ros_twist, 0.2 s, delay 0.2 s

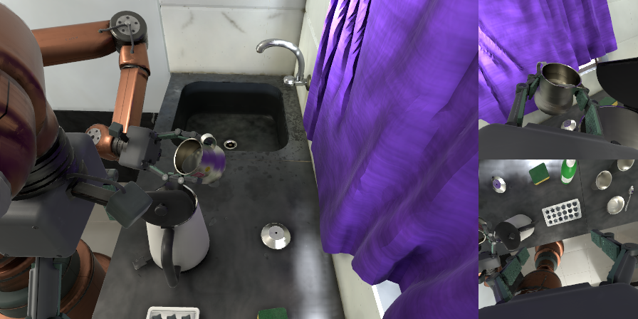R 575 -318 406, 0 0 -100, 0 -100 0, 138. L 648 -16 291, 92 -35 16, -20 -79 -58, 75. Camera 735 -478 766, 1 70 -71, 100 1 2

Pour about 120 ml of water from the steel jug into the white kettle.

right_twist: {linear: {x: 0.000, y: 0.000, z: 0.000}, angular: {x: 0.00, y: 0.00, z: 0.00}}
right_gripper: {position: 0.138}
left_twist: {linear: {x: -0.012, y: -0.006, z: 0.023}, angular: {x: 0.25, y: -0.38, z: 0.00}}
left_gripper: {position: 0.065}
